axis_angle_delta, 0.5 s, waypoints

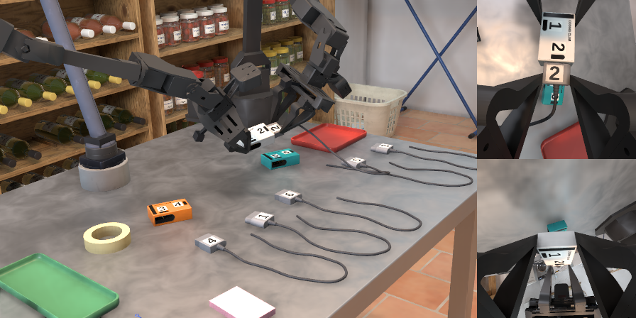R 241 146 878, 6 68 -73, -85 42 33, 44. L 285 226 898, -45 -28 -85, -85 42 32, 34. Camera 885 -796 1268, -53 77 -35, 83 55 -5

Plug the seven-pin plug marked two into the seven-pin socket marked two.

right position: 0.2 -0.2 0.6; rotation: -0.87 0.36 0.35 2.3; gripper: 4.1
left position: 0.2 -0.1 0.3; rotation: 0.60 -0.47 0.65 0.6; gripper: 2.9
